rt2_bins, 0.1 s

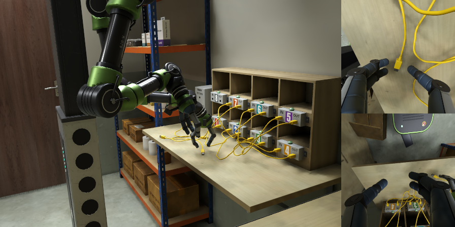R 284 -214 1060, 26 0 -96, 0 100 0, 46, tips 0 -31 145, 12 31 147, -12 32 146. L 458 18 907, -4 1 -100, 95 -32 -5, 40, tips 0 29 145, 12 -28 146, -12 -29 146. Base. Camera -247 -1193 1402, 40 89 -23, 91 -42 -5

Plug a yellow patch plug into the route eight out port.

0 128 128 128 128 128 128 162 128 128 128 128 128 128 128 128 128 128 128 123 128 128 127 189 128 127 128 128 129 128 128 129 128 128 128 128
